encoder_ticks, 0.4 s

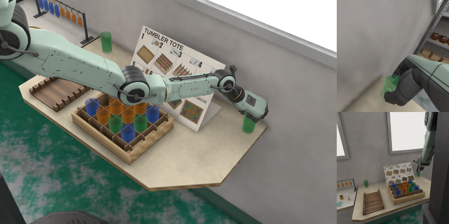R joints 15 44 40 -17 -45 57, 850 -217 96, 29 18 -94, 54 -84 0, 31, tips 19 21 148, 20 89 150, 8 54 76, -14 51 68. Torso joints 752. Base. Camera -59 -839 1160, 43 55 -72, 81 -58 3
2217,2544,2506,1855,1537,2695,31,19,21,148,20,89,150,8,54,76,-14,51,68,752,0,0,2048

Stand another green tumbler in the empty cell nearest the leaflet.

2217,2526,2669,1889,1395,2645,16,20,34,146,21,76,148,8,54,76,-14,51,68,752,0,0,2048
